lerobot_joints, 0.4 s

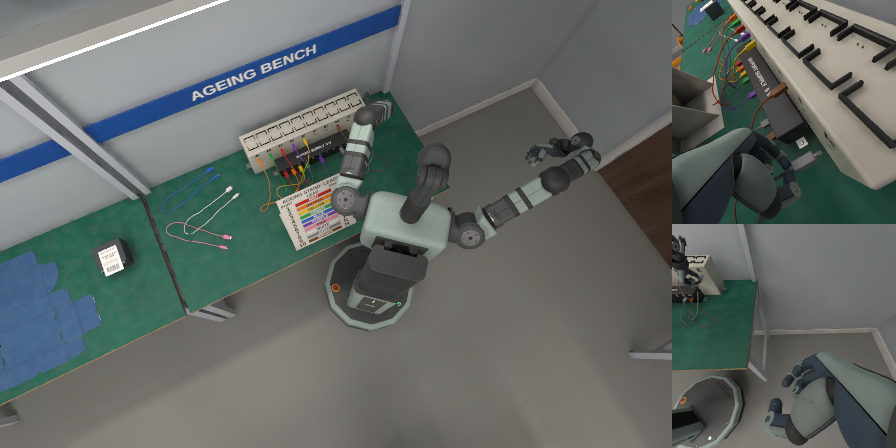R joints 138 38 -28 62 -62 -72 20, 446 -427 1153, -57 43 -71, 82 18 -55, 10, tips 15 24 91, 14 56 92, 5 36 62, -8 34 55. L joints 107 2 17 69 40 -36 126, 581 231 923, 46 -11 -88, 70 -57 43, 0, tips 14 -30 91, 16 -43 92, 5 -37 53, -8 -37 47. Torso joints 827. Base. Camera -405 157 2523, 29 5 -95, 24 -97 2
{"right_j1.pos": 137.6, "right_j2.pos": 37.9, "right_j3.pos": -28.2, "right_j4.pos": 61.8, "right_j5.pos": -62.4, "right_j6.pos": -72.2, "right_j7.pos": 20.3, "right_grip.pos": 12, "right_thumb_x.pos": 14.7, "right_thumb_y.pos": 23.7, "right_thumb_z.pos": 90.7, "right_index_x.pos": 14.3, "right_index_y.pos": 55.6, "right_index_z.pos": 92.1, "right_middle_x.pos": 5.3, "right_middle_y.pos": 36.4, "right_middle_z.pos": 62.2, "right_ring_x.pos": -8.2, "right_ring_y.pos": 33.9, "right_ring_z.pos": 55.4, "left_j1.pos": 107.4, "left_j2.pos": 1.5, "left_j3.pos": 17.3, "left_j4.pos": 68.8, "left_j5.pos": 40.3, "left_j6.pos": -36.4, "left_j7.pos": 126.4, "left_grip.pos": 0, "left_thumb_x.pos": 13.8, "left_thumb_y.pos": -29.7, "left_thumb_z.pos": 91.2, "left_index_x.pos": 16.5, "left_index_y.pos": -42.9, "left_index_z.pos": 91.9, "left_middle_x.pos": 5.2, "left_middle_y.pos": -37.3, "left_middle_z.pos": 52.8, "left_ring_x.pos": -8.4, "left_ring_y.pos": -36.5, "left_ring_z.pos": 47.5, "t1.pos": 826.5, "forward.pos": 0.0, "left.pos": 0.0, "turn_left.pos": 0.0}

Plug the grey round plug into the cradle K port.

{"right_j1.pos": 137.6, "right_j2.pos": 37.9, "right_j3.pos": -28.2, "right_j4.pos": 61.8, "right_j5.pos": -62.4, "right_j6.pos": -72.2, "right_j7.pos": 20.3, "right_grip.pos": 12, "right_thumb_x.pos": 14.7, "right_thumb_y.pos": 23.7, "right_thumb_z.pos": 90.7, "right_index_x.pos": 14.2, "right_index_y.pos": 55.3, "right_index_z.pos": 92.1, "right_middle_x.pos": 5.0, "right_middle_y.pos": 36.2, "right_middle_z.pos": 61.9, "right_ring_x.pos": -8.2, "right_ring_y.pos": 34.0, "right_ring_z.pos": 55.1, "left_j1.pos": 105.8, "left_j2.pos": 1.2, "left_j3.pos": 15.6, "left_j4.pos": 64.3, "left_j5.pos": 39.8, "left_j6.pos": -38.9, "left_j7.pos": 124.4, "left_grip.pos": 0, "left_thumb_x.pos": 15.0, "left_thumb_y.pos": -36.2, "left_thumb_z.pos": 88.1, "left_index_x.pos": 17.1, "left_index_y.pos": -37.9, "left_index_z.pos": 88.8, "left_middle_x.pos": 5.1, "left_middle_y.pos": -37.4, "left_middle_z.pos": 52.9, "left_ring_x.pos": -8.4, "left_ring_y.pos": -36.5, "left_ring_z.pos": 47.6, "t1.pos": 826.5, "forward.pos": 0.0, "left.pos": -0.2, "turn_left.pos": 0.0}
